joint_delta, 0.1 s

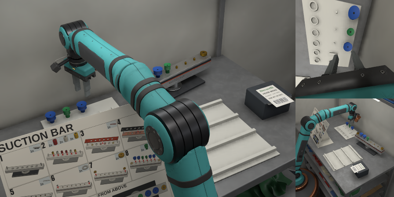R joints 8 20 72 1 83 73, 871 -110 113, 6 0 -100, 98 16 6, 40. Base. Camera -123 393 849, 63 -51 -59, -65 -76 -4

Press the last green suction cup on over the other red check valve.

R459513506503461544500 B500500500
